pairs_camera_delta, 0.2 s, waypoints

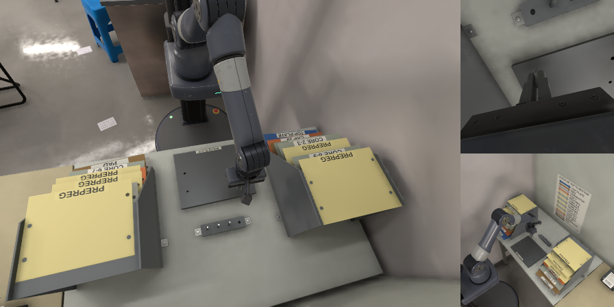R 36 107 744, -9 45 89, -97 16 -18, 7. Base. Camera 798, 8 -45 -89

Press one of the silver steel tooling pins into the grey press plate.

position x=-1 y=-44 z=+24 rotation rx=+0.3 ry=+0.0 rz=+0.1 grip=-6 | base forward=+0 left=+0 turn_left=+0.0
